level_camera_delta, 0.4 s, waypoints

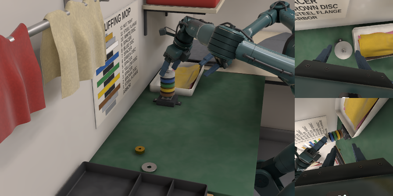R 230 587 1451, -76 46 -45, 40 89 24, 50. L 77 555 1365, -34 90 27, 61 0 79, 73. Base. Camera 700, -1 44 90, 100 1 0

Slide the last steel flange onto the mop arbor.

R500500500 L533481472500499500497 B500500500
